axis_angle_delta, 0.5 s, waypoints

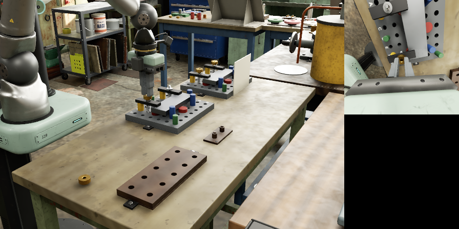R 395 183 89, 0 0 -100, 99 -16 0, 13. Base. Camera 1055 -666 483, -51 76 -40, 83 55 -2

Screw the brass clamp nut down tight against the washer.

position: 0.1 0.1 -1.4; rotation: 0.00 0.00 -1.00 66.8; gripper: 1.3
base: 0.0 0.0 0.0
